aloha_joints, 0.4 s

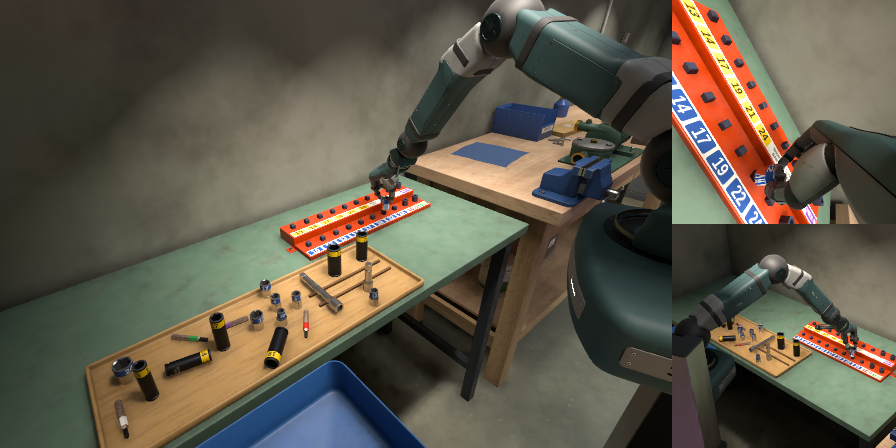R joints 35 60 83 -3 -26, 614 -394 73, -8 -27 -96, 96 -26 0, 14, tips 16 26 124, 15 66 125, 6 45 63. Torso joints 758. Base. Camera 239 556 554, 44 -75 -49, -87 -49 -3
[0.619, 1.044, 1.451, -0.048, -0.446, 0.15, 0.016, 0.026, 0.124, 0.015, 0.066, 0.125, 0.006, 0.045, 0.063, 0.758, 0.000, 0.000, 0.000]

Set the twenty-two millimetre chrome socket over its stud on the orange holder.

[0.618, 1.066, 1.428, -0.045, -0.431, 0.00, 0.017, 0.037, 0.121, 0.016, 0.056, 0.123, 0.006, 0.045, 0.063, 0.758, 0.000, 0.000, 0.000]
